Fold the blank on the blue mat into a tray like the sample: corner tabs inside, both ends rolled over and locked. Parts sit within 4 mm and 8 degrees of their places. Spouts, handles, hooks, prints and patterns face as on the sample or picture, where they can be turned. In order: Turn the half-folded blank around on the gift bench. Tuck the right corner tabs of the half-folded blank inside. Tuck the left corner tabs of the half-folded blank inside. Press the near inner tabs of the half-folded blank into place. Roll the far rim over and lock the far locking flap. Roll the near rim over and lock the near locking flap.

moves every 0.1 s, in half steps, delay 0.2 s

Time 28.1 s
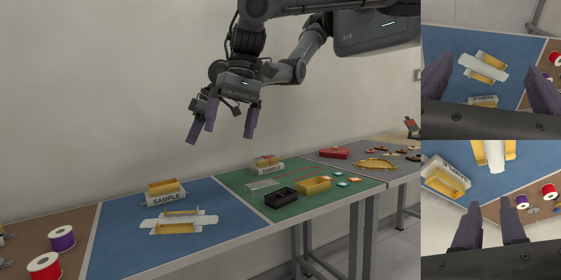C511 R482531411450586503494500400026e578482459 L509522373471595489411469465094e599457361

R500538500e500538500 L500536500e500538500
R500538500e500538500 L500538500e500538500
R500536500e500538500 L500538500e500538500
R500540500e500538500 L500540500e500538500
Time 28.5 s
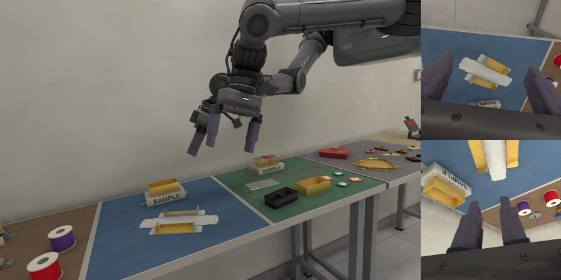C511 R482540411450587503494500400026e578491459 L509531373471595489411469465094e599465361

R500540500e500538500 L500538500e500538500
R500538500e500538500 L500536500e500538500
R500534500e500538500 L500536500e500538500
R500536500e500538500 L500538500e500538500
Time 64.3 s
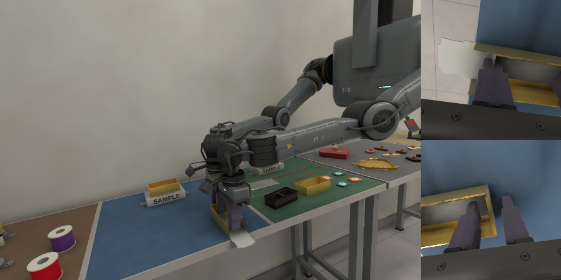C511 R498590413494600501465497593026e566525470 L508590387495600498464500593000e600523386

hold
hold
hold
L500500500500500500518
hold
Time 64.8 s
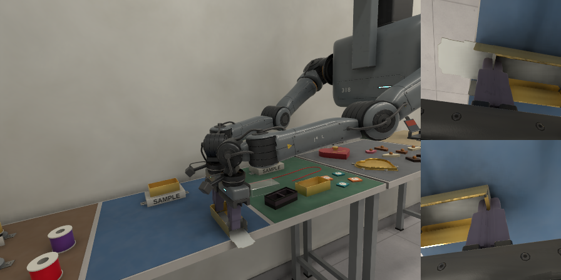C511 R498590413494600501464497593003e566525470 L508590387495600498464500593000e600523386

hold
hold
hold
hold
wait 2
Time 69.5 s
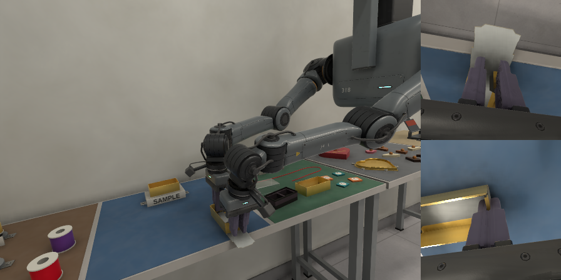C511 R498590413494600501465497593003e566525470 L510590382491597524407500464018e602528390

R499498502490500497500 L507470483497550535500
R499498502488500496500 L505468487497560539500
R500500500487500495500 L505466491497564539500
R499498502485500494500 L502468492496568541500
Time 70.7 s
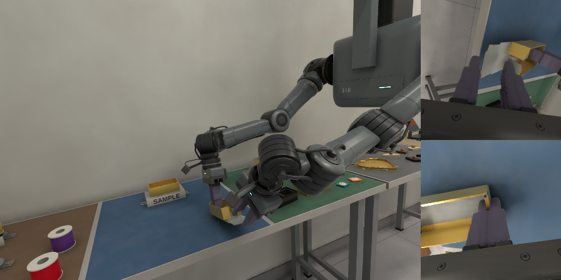C511 R498589414506595471466530589003e566529474 L513573373473582551467443575030e604531388

hold
hold
R498498499
L500504500
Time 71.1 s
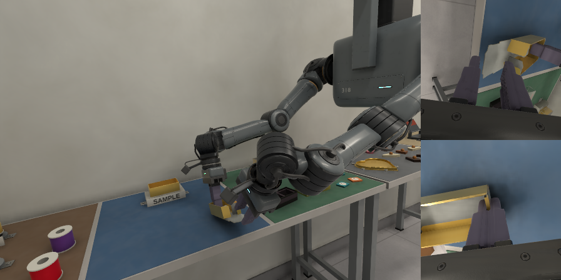C511 R498589415507595469466531589003e566529475 L513573374474582551471443577030e603529386

L500516500
L499526502e504502480
L496524512e502500479
L491514520e500498487
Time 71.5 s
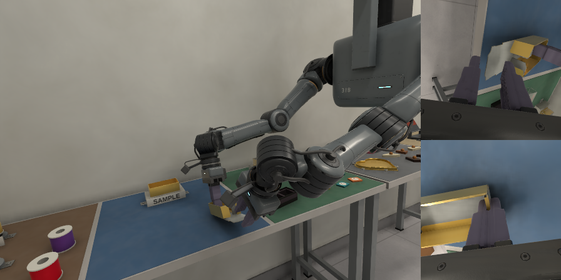C511 R498589414507595469466531589003e566529475 L513575374474582551471443577030e604529385

L489492524e495494497
L491472520e490488502
L492464523e488484505
L490468527e490484506
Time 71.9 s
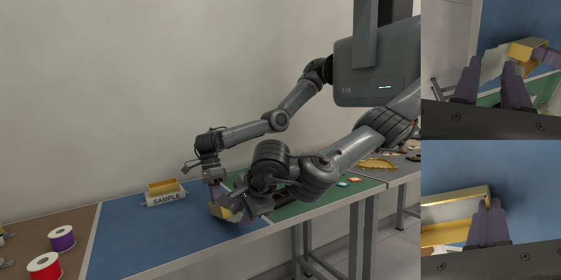C511 R498589415507595469466531589003e566529475 L512576378474582551471443577030e604529382

L496496512
L503522495
L502534496
L495532509
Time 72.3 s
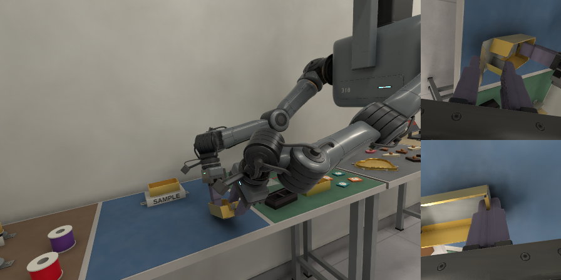C511 R498589415507595469466531589003e566529475 L510573381474582551471443577030e602526382

L494530515
L495524513
L495514513
L494504515
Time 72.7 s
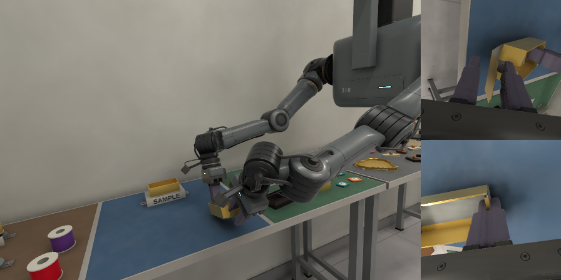C511 R498589414507595469466531589003e566529475 L510579383475582551471443577030e604528380

R500500500504500502500 L496496512496500498500
R500500500507500504500 L498492504491500495500
R501502498513500505500 L498494499490500497500
R502502496520500506500 L501500498492500498500
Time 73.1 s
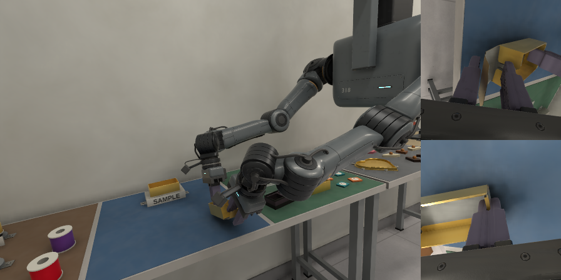C511 R498589415506595471466529589003e566529475 L509580386475583550470445578030e604528381

R502502496523500508500 L500508500495500497500
R502502496527500510500 L498514504495500497500
R500502496528498511500 L496514507494500499500
R500502496526498511500 L496514512494500499500
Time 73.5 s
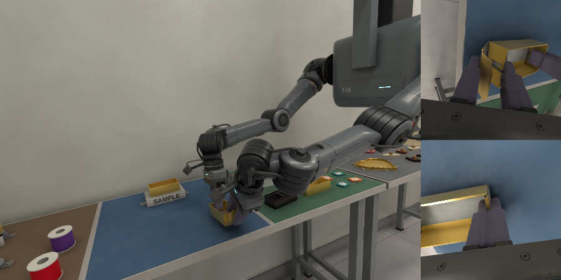C511 R498589414501599486465513593003e566528473 L509581386477587545469450581030e603528381

R500502500515500506500
hold
hold
hold
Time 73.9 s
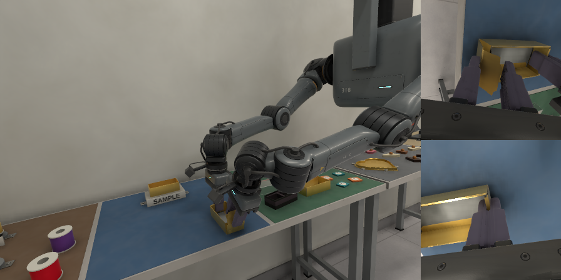C511 R498590413495600501464497593003e565525470 L508583387478588542469453583030e603528382

L499490506498500499500
L496480512496500498500
L492480519496500498500
L489488524496500498500
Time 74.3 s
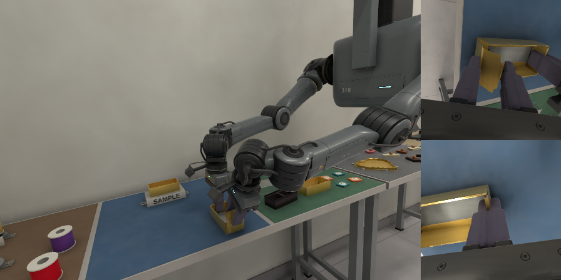C511 R498590413495600501464497593003e565525470 L508582388479589541469454583030e603528382

L489498528495500497500
L488508530
L492516523498500499500
L496516512
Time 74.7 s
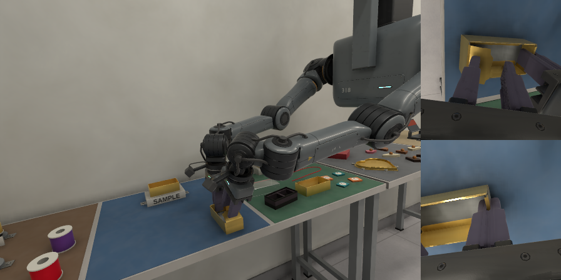C511 R498590413495600501464497593003e565525470 L506580394480590538468457585030e602526384

L499512502
L500506496
L502502492
L503498490
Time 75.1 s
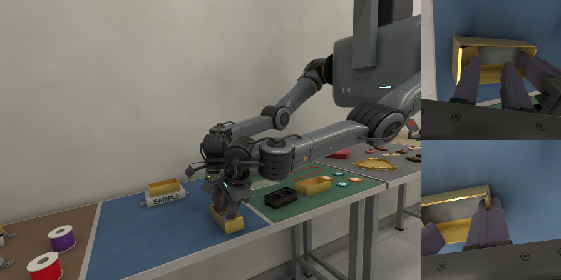C511 R498590413495600501464497593003e565525470 L505583396480591538468458585030e601525384

L504498493
hold
hold
hold
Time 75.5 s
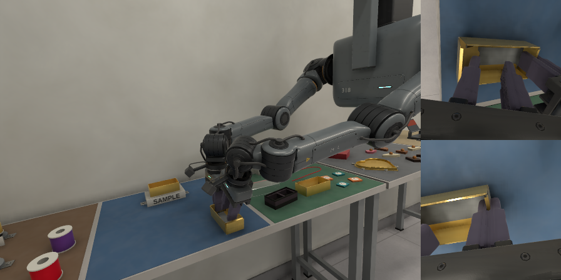C511 R498590413495600501464497593003e565525470 L505583394480591538468458585030e601525384

hold
L500506500496500500500
L500512500492500498500
L501514498490500497500
L499512497488500496500
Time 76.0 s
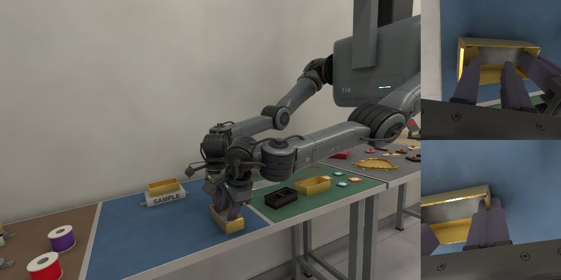C511 R498590413495600501464497593003e565525470 L505583394480591536468459585030e602526384

L501508498489500494500
hold
L501484498502500501500
L501468494505500503500e507512508
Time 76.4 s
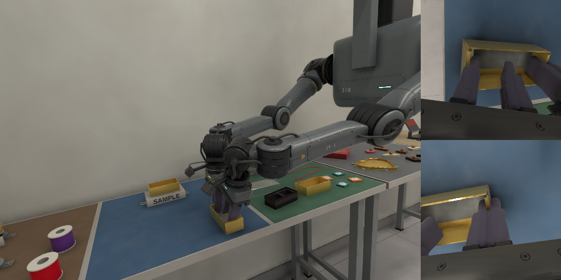C511 R498590413495600501464497593003e565525470 L506586394484594529466467588029e601524384

L507474479496500500500e504510505
L513490468483500493500e503502495
L513508466478500490500
L511520472476500489500
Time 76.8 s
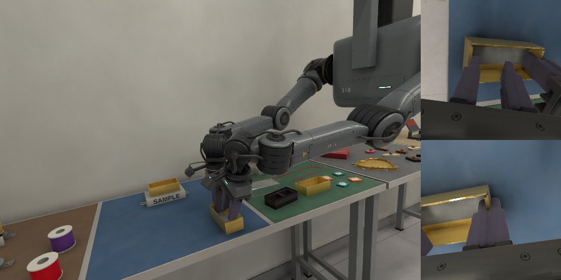C511 R498590413495600501464497593003e565525470 L506581393483594530467466588030e602526385

L507530488473500490500
L500530500472500489500
L497526505475500491500
L496520503479500493500
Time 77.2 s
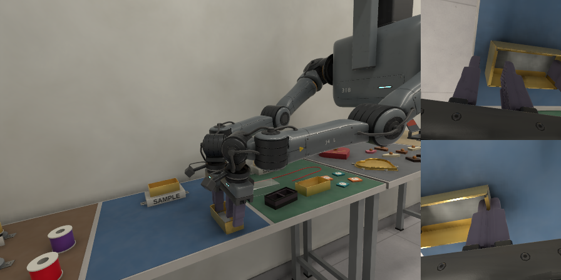C511 R498590413495600501464497593003e565525470 L509585386490599510465487593030e601525383

L500514500
hold
hold
L500498500500500500470
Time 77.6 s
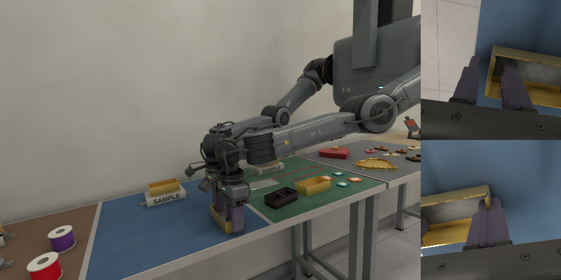C511 R498590413495600501464497593003e565525470 L508590387496600496464503593030e597518385

hold
hold
hold
hold
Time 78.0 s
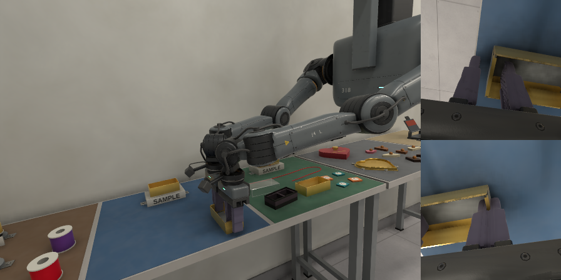C511 R498590413495600501464497593003e565525470 L508590387496600496464503593023e598518385

hold
hold
hold
R500500500502500501519 L500500500500500500519
hold
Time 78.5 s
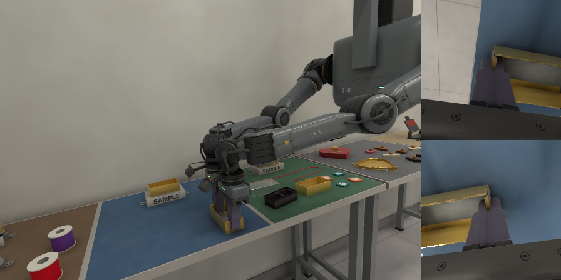C511 R498590413495600501464497593003e565525470 L508590387496600496464503593003e598518385

hold
hold
hold
hold
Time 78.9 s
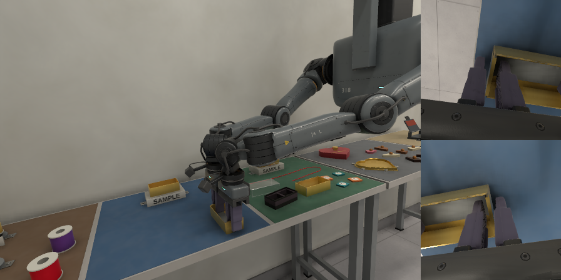C511 R498590413495600501464497593021e565525470 L508590387496600496464503593022e598518385

R500494500498500499500 L500494500
R500484500496500500500 L500484500502500501500
R500472500 L500472500
R500464500496500498500 L500464500504500502500
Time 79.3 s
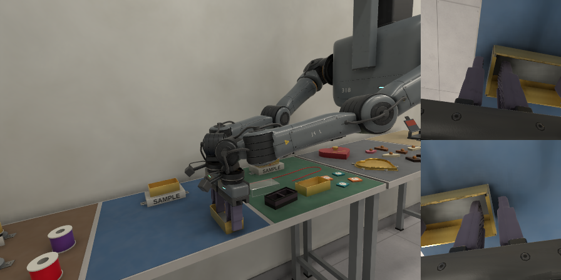C511 R498589413495600501464498593022e565525470 L508588387496600496464502593022e598518385

R497458505495500502538 L503460495503500504538
R495458518495500509500 L511460483497500510500
R497462535494500515500 L520462472493500517500
R497462548492500523500 L529462459492500523500
